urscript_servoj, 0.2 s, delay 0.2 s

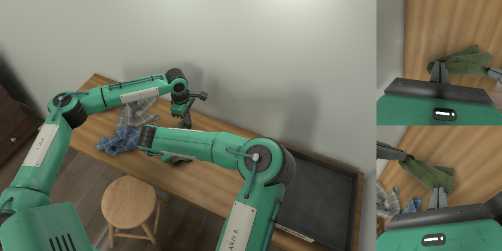R joints 116 -1 -117 99 -93 67 -43, 563 88 85, 43 -7 -90, -56 -80 -20, 2. L joints 91 25 -88 72 98 -83 -43, 712 96 89, 1 -22 -98, -100 0 -1, 2. Torso joints 574. Base. Camera 133 -191 927, 53 26 -80, 44 -90 0
servoj([2.0324, -0.0155, -2.0435, 1.7269, -1.6243, 1.1699, -0.7582]) # right
rq_move(250) # right
servoj([1.5841, 0.4329, -1.5353, 1.2628, 1.7092, -1.4443, -0.7447]) # left
rq_move(250) # left
set_torso([0.574])
set_base([0.000, 0.000, 0.0000])

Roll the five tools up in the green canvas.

servoj([2.0705, -0.0429, -2.0883, 1.7992, -1.7672, 1.1482, -0.8453]) # right
rq_move(253) # right
rq_move(255) # left
set_base([0.000, 0.000, -0.0002])
